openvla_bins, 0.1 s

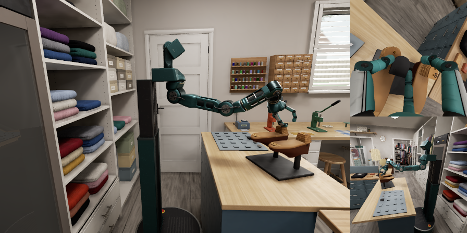R 645 37 1046, 57 82 11, 11 6 -99, 51, tips 0 -44 152, 34 20 152, -15 9 153. Base. Camera 1433, -2 -98 -21

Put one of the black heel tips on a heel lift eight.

130 128 133 128 127 127 60 128 128 128 128 128 128 128 128 128 128 128 128
